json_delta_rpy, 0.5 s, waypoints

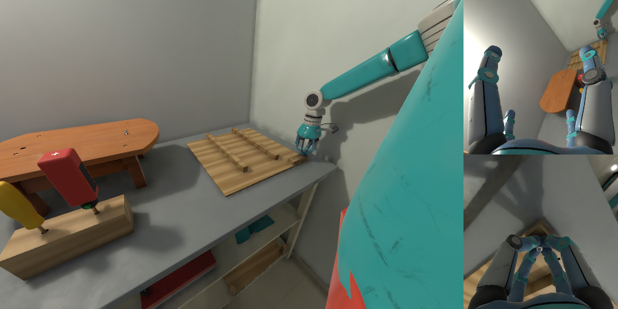R 276 -678 37, -1 1 -100, 21 98 1, 0, tips 0 -8 122, 5 0 121, 0 5 122, -7 0 122. L 450 346 578, 34 -94 -7, -94 -34 5, 126, tips 0 73 123, 73 0 123, 0 -73 123, -73 0 123. Base. Head -49 31. Camera 135 -67 366, 56 -64 -52, -75 -66 0

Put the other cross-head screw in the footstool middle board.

{"right": {"position": {"x": 2.7, "y": 0.5, "z": 13.9}, "thumb": {"thumb_x": 0.0, "thumb_y": 6.6, "thumb_z": -3.4}, "index": {"index_x": -10.0, "index_y": 0.0, "index_z": -5.0}, "middle": {"middle_x": 0.0, "middle_y": -10.5, "middle_z": -6.0}, "ring": {"ring_x": 10.8, "ring_y": 0.0, "ring_z": -6.0}}, "left": {"position": {"x": -0.1, "y": -0.1, "z": 0.1}}, "base": {"forward": 0.2, "left": 0.0, "turn_left": 0.0}}
